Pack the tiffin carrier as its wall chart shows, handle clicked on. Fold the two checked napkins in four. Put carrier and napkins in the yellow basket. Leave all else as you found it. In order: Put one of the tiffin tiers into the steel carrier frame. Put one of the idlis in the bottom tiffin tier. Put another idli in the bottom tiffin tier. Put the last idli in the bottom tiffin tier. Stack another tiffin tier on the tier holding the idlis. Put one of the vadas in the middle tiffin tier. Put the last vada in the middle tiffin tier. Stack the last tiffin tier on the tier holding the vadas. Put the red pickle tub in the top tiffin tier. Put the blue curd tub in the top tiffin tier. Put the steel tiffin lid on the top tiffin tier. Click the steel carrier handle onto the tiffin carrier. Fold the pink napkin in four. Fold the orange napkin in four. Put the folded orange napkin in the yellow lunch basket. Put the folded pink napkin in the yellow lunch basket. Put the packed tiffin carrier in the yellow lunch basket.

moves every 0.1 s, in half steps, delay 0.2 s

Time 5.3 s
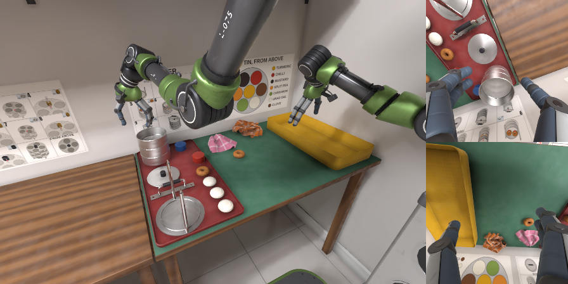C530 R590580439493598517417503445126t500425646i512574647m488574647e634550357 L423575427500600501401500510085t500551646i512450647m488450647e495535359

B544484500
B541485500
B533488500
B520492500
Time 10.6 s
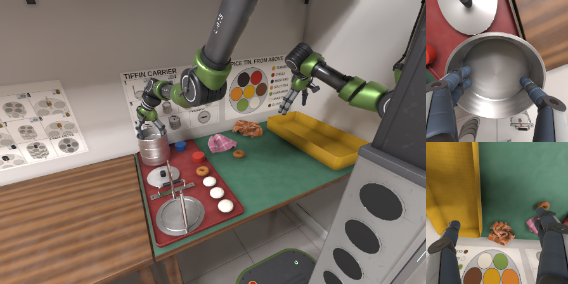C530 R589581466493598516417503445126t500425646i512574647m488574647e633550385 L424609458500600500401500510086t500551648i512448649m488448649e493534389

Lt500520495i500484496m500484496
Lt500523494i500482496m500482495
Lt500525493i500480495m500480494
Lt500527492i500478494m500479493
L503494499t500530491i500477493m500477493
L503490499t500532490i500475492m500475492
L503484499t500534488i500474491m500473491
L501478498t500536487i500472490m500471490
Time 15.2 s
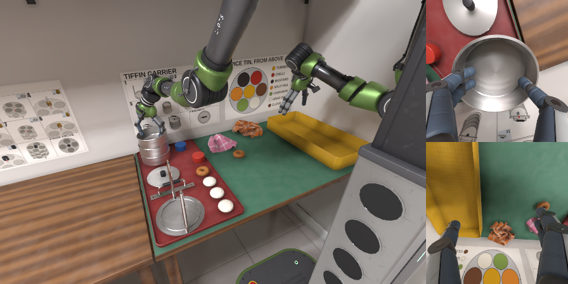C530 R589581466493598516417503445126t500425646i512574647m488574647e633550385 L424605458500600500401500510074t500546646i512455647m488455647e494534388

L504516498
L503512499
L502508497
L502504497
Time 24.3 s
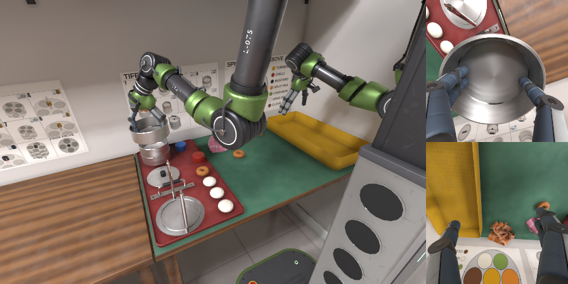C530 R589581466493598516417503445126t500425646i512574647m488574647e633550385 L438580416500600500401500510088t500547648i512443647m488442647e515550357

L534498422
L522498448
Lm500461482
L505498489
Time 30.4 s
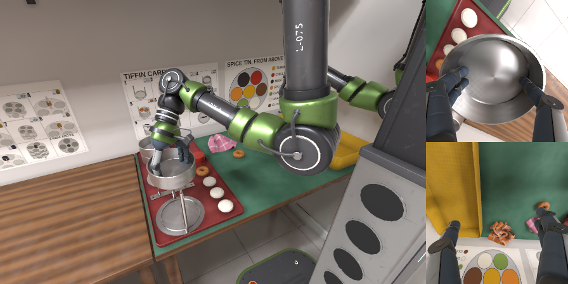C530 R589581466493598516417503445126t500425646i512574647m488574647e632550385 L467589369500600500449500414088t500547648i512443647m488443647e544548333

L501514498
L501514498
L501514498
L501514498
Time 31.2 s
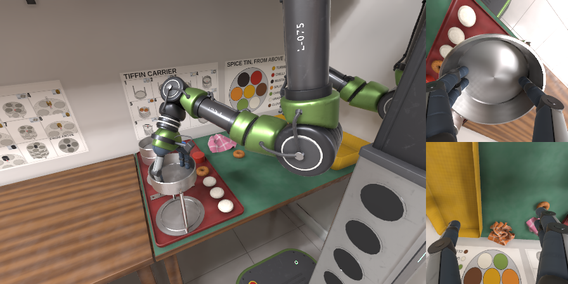C530 R589581466493598516417503445126t500425646i512574647m488574647e632550385 L467594369500600500448500414088t500547648i512443647m488442647e545548333

L501514498
L501514498
L503512499
L503512499
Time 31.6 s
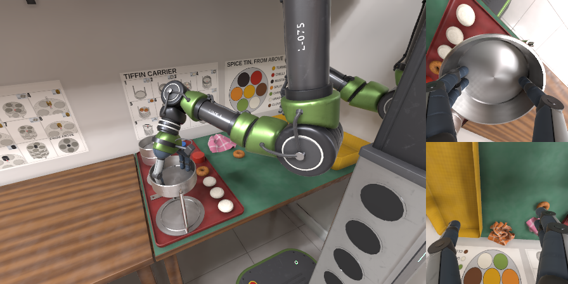C530 R589581466493598516417503445126t500425646i512574647m488574647e632550385 L467596369500600500448500414088t500547648i512443647m488442647e545548333

L501514498
L501514498
L501514498
hold
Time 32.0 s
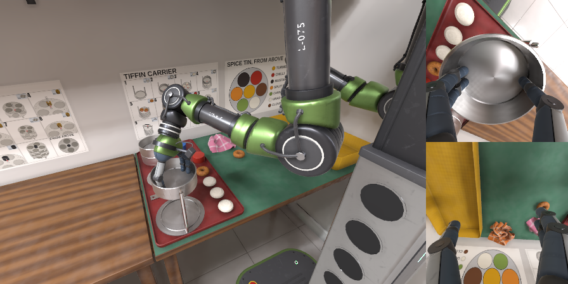C530 R589581466493598516417503445126t500425646i512574647m488574647e632550385 L467599369500600500448500414088t500547648i512443647m488442647e545548332

L501504498
hold
hold
hold
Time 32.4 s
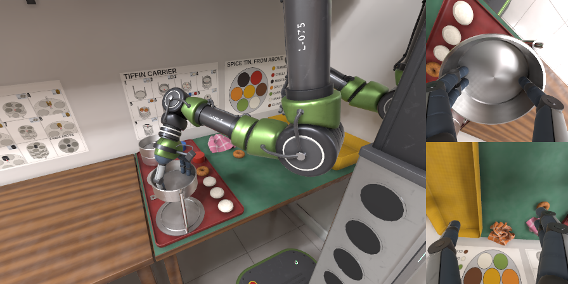C530 R589581466493598516417503445126t500425646i512574647m488574647e632550385 L467601369500600500448500414088t500547648i512443647m488442647e545548332

L501510498
L501524498
L501542498
L501552498
L501558498
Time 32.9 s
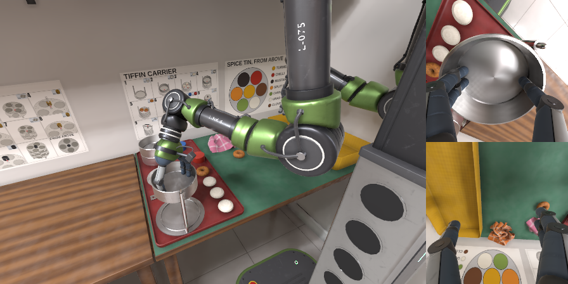C530 R589581466493598516417503445126t500425646i512574647m488574647e632550385 L467603369500600500448500414088t500547648i512443647m488442647e545548332

L501560498
L503560499
L503562499
L503562499m500463483
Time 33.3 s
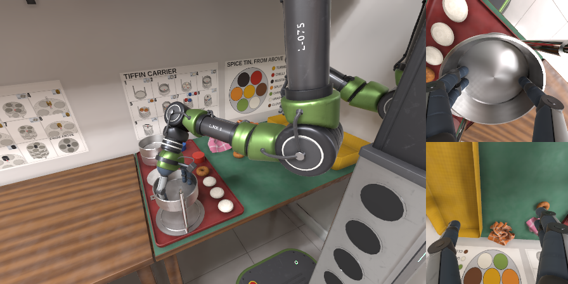C530 R589581466493598516417503445126t500425646i512574647m488574647e632550385 L467612369500600500448500414088t500547648i512443647m488442647e545548333

L501560498
L501548498
L501534498
L501520498
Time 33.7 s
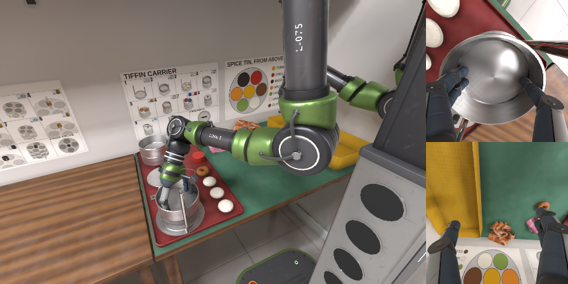C530 R589581466493598516417503445126t500425646i512574647m488574647e632550385 L467622369500600500448500414088t500547648i512443647m488443647e543548334

hold
hold
hold
hold
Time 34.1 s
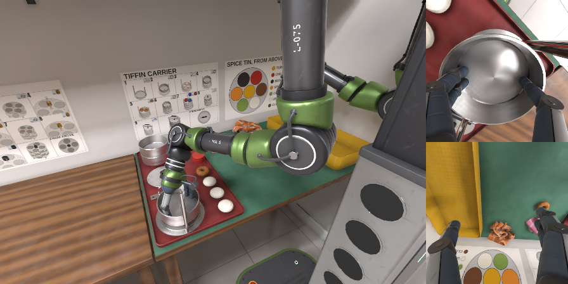C530 R589581466493598516417503445126t500425646i512574647m488574647e632550385 L467627369500600500448500414088t500547648i512443647m488443647e543548334

L501500498
L501504498
L501508498m500462483
L500508500
L500510500
L501510498
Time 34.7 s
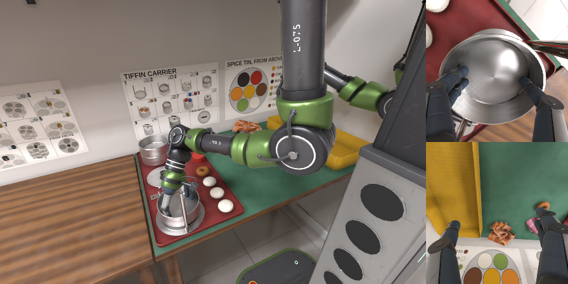C530 R589581466493598516417503445126t500425646i512574647m488574647e632550385 L467628369500600500448500414088t500547648i512443647m488443647e542549334

L503510499
L503510499
L501510498
L501510498
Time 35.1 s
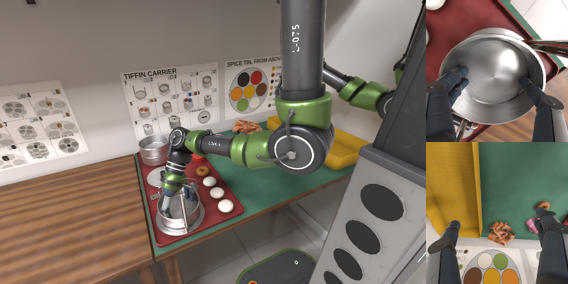C530 R589581466493598516417503445126t500425646i512574647m488574647e632550385 L467630369500600500448500414088t500547648i512443647m488443647e542549335

L501510498
L501510498
L501512498
L501498498
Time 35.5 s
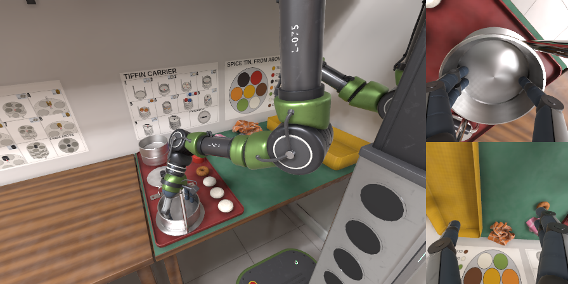C530 R589581466493598516417503445126t500425646i512574647m488574647e632550385 L467632369500600500448500414088t500548648i512443647m488443647e541549335

hold
L501498498
hold
hold
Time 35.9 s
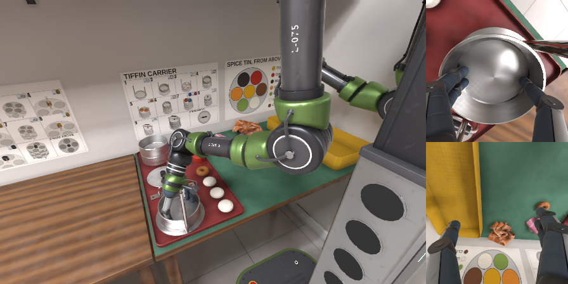C530 R589581466493598516417503445126t500425646i512574647m488574647e633550385 L467632369500600499448499414088t500547648i512443647m488443647e541549335

hold
Lt500521494i500486495m500486495
Lt500503497i500506499m500506499
Lt500500497i500509499m500510499
Li500511500m500512500
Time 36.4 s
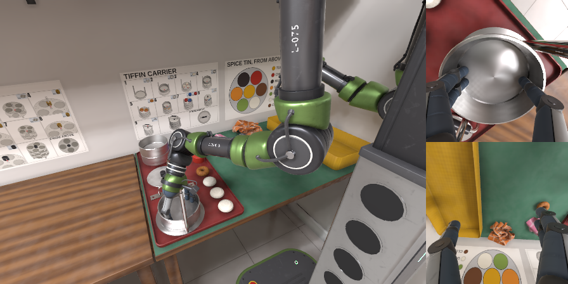C530 R589581466493598516417503445126t500425646i512574647m488574647e632550385 L467632369500600500448500414087t500547648i512444647m488443647e541549335

Lt500497499i500505500m500505500
Lt500496500i500505500m500506500
Lt500492500i500506500m500506500
Lt500476496i500518498m500519498
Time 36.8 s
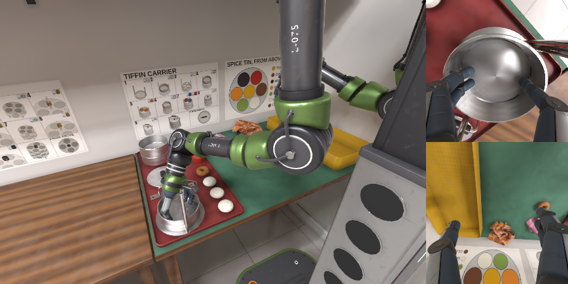C530 R589581466493598516417503445126t500425646i512574647m488574647e632550385 L467632369500600500448500414075t500546645i512455647m488454646e542549335

Lt500494500i500504500m500504500
Lt500506500i500497500m500497500
hold
hold
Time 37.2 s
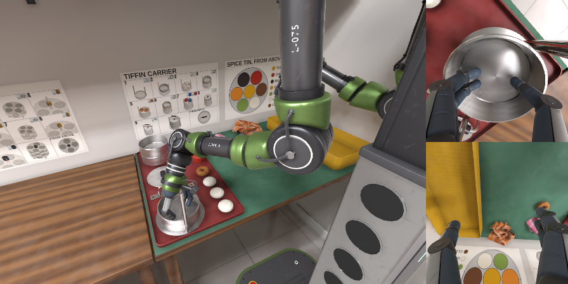C530 R589581466493598516417503445126t500425646i512574647m488574647e632550385 L467632369500600500448500414047t500530644i512466646m488466646e542549335

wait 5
L500500500
hold
hold
hold
L500488500
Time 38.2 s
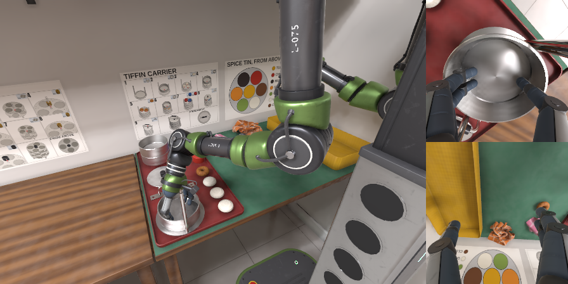C530 R589581466493598516417503445126t500425646i512574647m488574647e632550385 L467632369500600500448500414067t500543645i512458646m488459646e541549335

L502476501
L501462503
L502454504
L504448505
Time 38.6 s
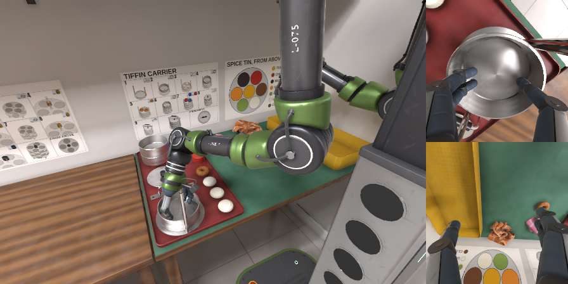C530 R589581466493598516417503445126t500425646i512574647m488574647e632550385 L467630369500600500448500414067t500543645i512458646m488459646e542549335

L507446504
L507454504
L505466503
L504480500
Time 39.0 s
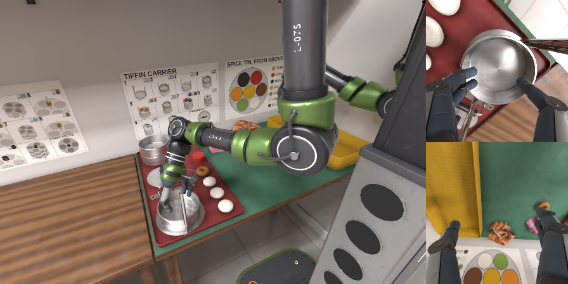C530 R589581466493598516417503445126t500425646i512574647m488574647e632550385 L467621370500600500448500414067t500543645i512458646m488459646e543548334

hold
hold
hold
L515500509
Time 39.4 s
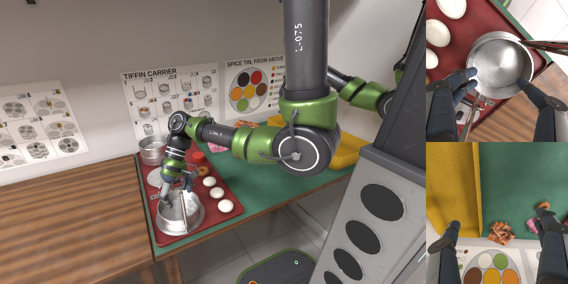C530 R589581466493598516417503445126t500425646i512574647m488574647e632550385 L468618371500600500448500414067t500543645i512458646m488459646e543548333

L531500519
L551498531
L563498539
L571500546
L574502548501502498500
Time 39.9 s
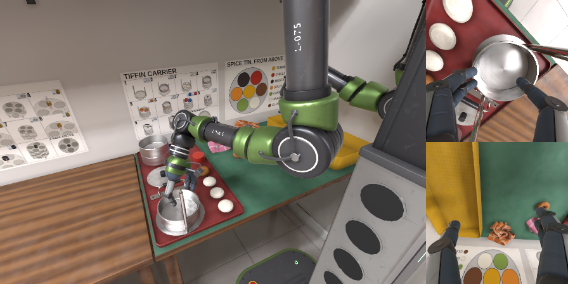C530 R589581466493598516417503445126t500425646i512574647m488574647e632550385 L472618373500600500448500414067t500543645i512458646m488458646e543548331

L573504549501504498500
L573508549501508498500
L573510549501510498500
L571516548501512498500
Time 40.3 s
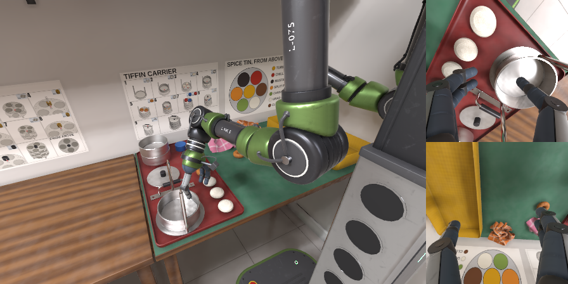C530 R589581466493598516417503445126t500425646i512574647m488574647e632550385 L483618381500600500448500415067t500543645i512458646m488458646e540547326

L563530543501510498500
L551548536501508498500
L533564523
L517574510
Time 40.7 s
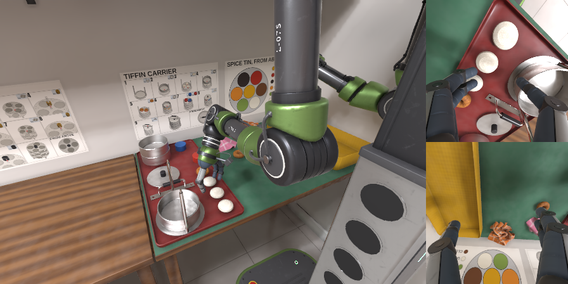C530 R589581466493598516417503445126t500425646i512574647m488574647e632550385 L495621389500600500443500418067t500543645i512458646m488458646e534548325

L507566504
L503552499
L501530498
hold
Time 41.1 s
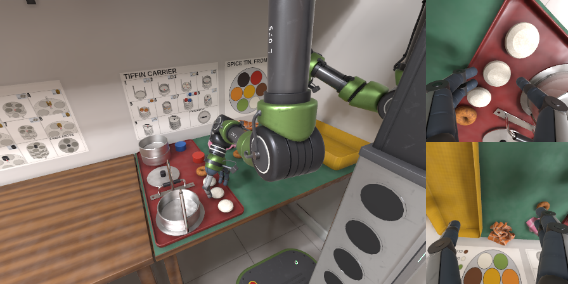C530 R589581466493598516417503445126t500425646i512574647m488574647e632550385 L499632393500600500441500419067t500543645i512458646m488458646e531549328

hold
hold
hold
Lt500495500i500505500m500505500
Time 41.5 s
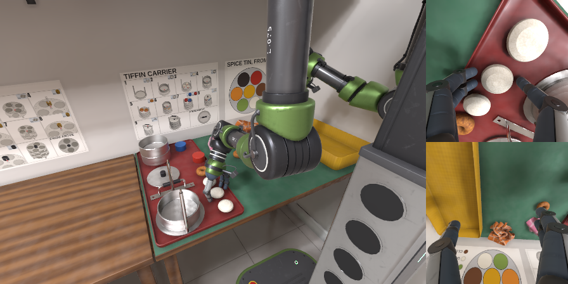C530 R589581466493598516417503445126t500425646i512574647m488574647e632550385 L499636393501600500441500419067t500543645i512458646m488458646e531549329

hold
Lt500495500i500505500m500505500
Lt500495500i500505500m500505500
Lt500495500i500505500m500505500
Lt500495500i500505500m500505500
Lt500495500i500505500m500505500
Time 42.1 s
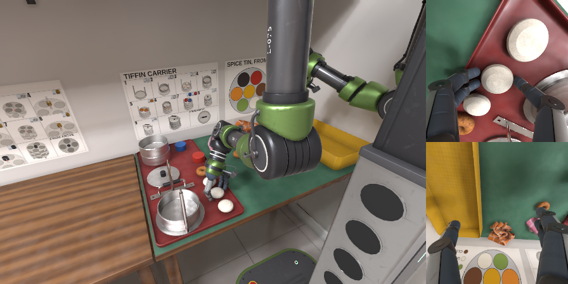C530 R589581466493598516417503445126t500425646i512574647m488574647e632550385 L499636393501600500441501419057t500537645i512464646m488464646e531549329

Lt500501500i500499500m500505500
Lt500499500i500501500m500501500
Lt500495500i500503500m500502500
hold
L501500498t500495499
Li500504499m500503499
hold
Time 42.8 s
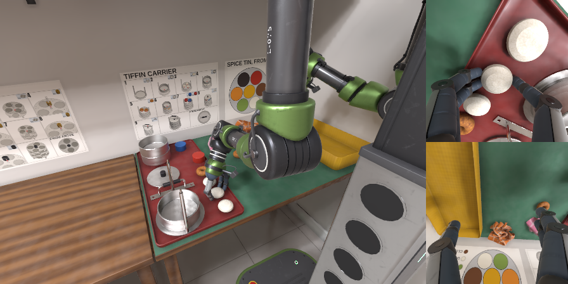C530 R589581466493598516417503445126t500425646i512574647m488574647e632550385 L499636393501600500441500419049t500533645i512466647m488468647e531549329

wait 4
R501494498 L501494498
R501482498e500482500 L501482498e500482500
R501462498e500464500 L501464498e501464498
R501446498e499450502 L500446500e501450498
R501436498e499446502 L501436498e500446496
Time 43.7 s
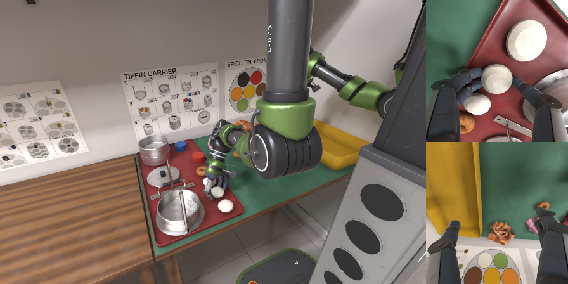C530 R589579466493598516417503445126t500425646i512574647m488574647e632550385 L499635392501600500441500419049t500533645i512467646m488468646e531549329

R501438498e499446502 L501438498e500446496
R501444498e500446500 L501446498e500446500
R501462498e502450497 L501462498e498450503
hold
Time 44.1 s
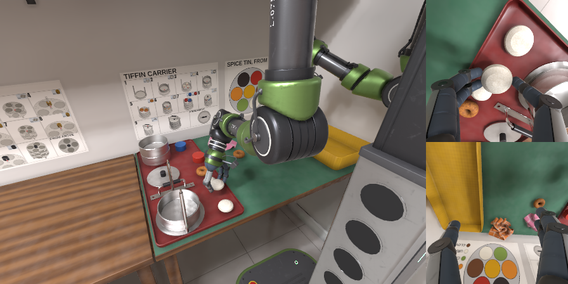C530 R589569466493598516417503445126t500425646i512574647m488574647e632542385 L499625393500600500441501419049t500533645i512467646m488468646e531540329

hold
hold
hold
L490492494500508500500
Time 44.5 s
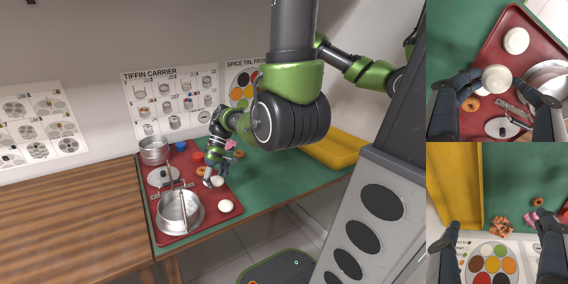C530 R589566466493598516417503445126t500425646i512574647m488574647e632535385 L499621393500600500441501419049t500533645i512467646m488468646e531534329

L478484489500518500500
L464476483502528501500
L455472477501536503500
L450470474501540503500
L447470475499544502500
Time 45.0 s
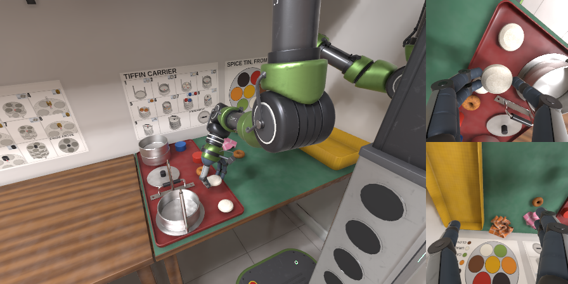C530 R589566466493598516417503445126t500425646i512574647m488574647e632535385 L496620392501600501435501424049t500533645i512467646m488468646e532534328

R501498498 L447474472499544502500
L447480472501544503500
L448488470502542504500
L448494470502542504500
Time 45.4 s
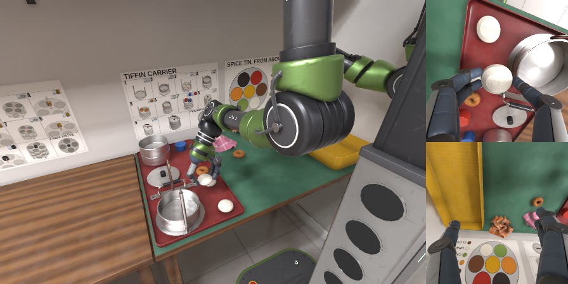C530 R589566466493598516417503445126t500425646i512574647m488574647e632535385 L487615388501600500419501442049t500533645i512467646m488468646e537532324

L447498472503542502500
L448500470503542502500
L449500471503544502500
L451502473502542504500
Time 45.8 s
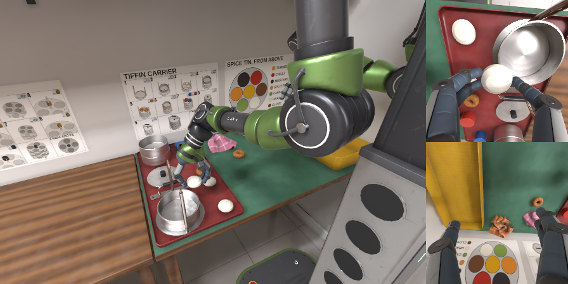C530 R589566466493598516417503445126t500425646i512574647m488574647e632535385 L479614383500600502407501463049t500533645i512467646m488468646e544531323

L454516476502536504500
L460532480501526503500
L471552489501516503500
L480564497
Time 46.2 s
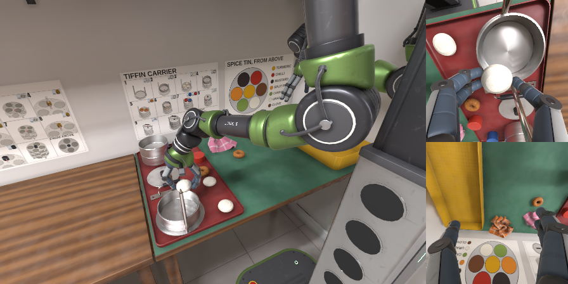C530 R589566466493598516417503445126t500425646i512574647m488574647e632535385 L470615379500600503401500486049t500533645i512467646m488468646e550530326

L487560502
L495548501
L497526501
L501512498
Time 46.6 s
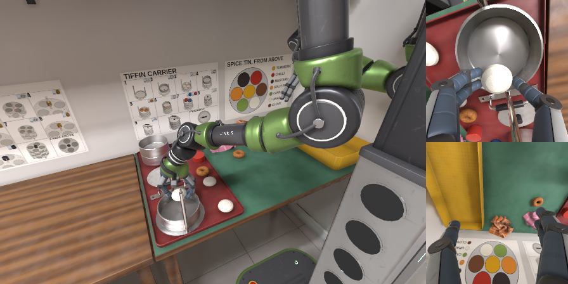C530 R589566466493598516417503445126t500425646i512574647m488574647e632535385 L466624378499600503400500493049t500533645i512467646m488468646e547532331

hold
hold
L501500498500500500500t500506501i500500501m500499500
Li500500501m500499500
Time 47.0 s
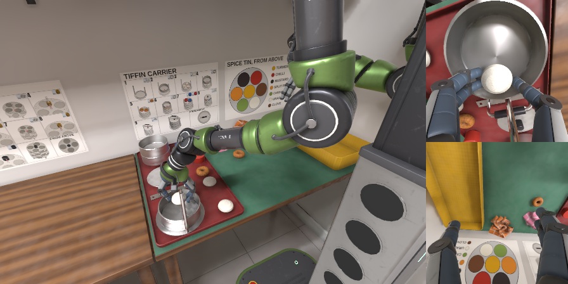C530 R589566466493598516417503445126t500425646i512574647m488574647e632535385 L466627378499600504400499493049t500533645i512467646m488468646e546532332

Li500501500m501500500
Lt500504500i500500499
hold
Lt500503499
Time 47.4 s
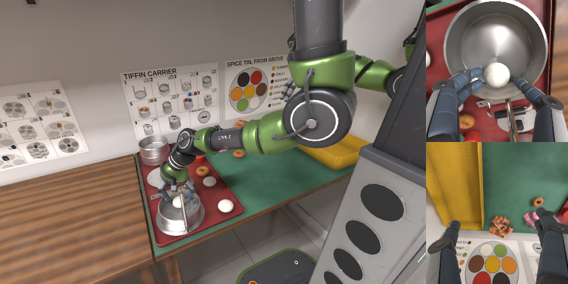C530 R589566466493598516417503445126t500425646i512574647m488574647e632535385 L466628378499600504400500493054t500538646i512467647m488468646e546532332

L500500500
hold
Lt500503499
Lt500504500
Lt500505500
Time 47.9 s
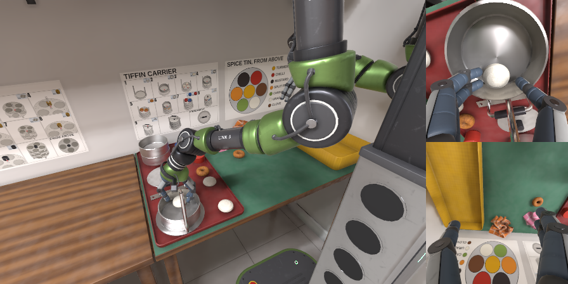C530 R589566466493598516417503445126t500425646i512574647m488574647e632535385 L466628378499600504400500493056t500541645i512467646m488468646e546532332

hold
hold
L499488497
L500476496
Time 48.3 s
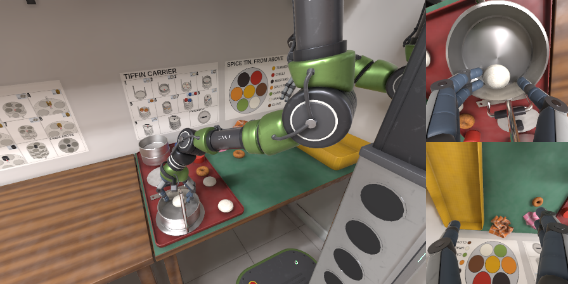C530 R589566466493598516417503445126t500425646i512574647m488574647e632535385 L466628378499600504400500493060t500544645i512467646m488469646e546533332

L501462494t500497500
L506452494
L508454495t500497500
Lt500500501
